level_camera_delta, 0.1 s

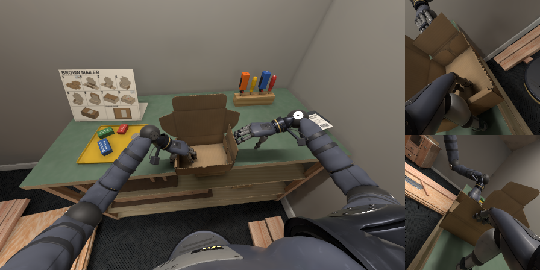R 199 493 375, -39 92 -1, -92 -39 -5, 96, tips 15 -12 123, 21 105 124, 4 106 125, -12 107 122, -28 104 102. L -99 577 338, -4 100 0, -99 -4 -14, 89, tips 15 1 125, 20 -98 126, 4 -106 124, -13 -98 122, -28 -99 105. Base. Head -13 49. Camera 1475, 0 75 66, 100 0 0

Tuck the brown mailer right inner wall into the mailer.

R500501502500500500500t500500501i500501500m499501500r500500500l500501500 L497512499498500505485t500498500i500498499m500506502r500500500l500500500 B500500500 E500500
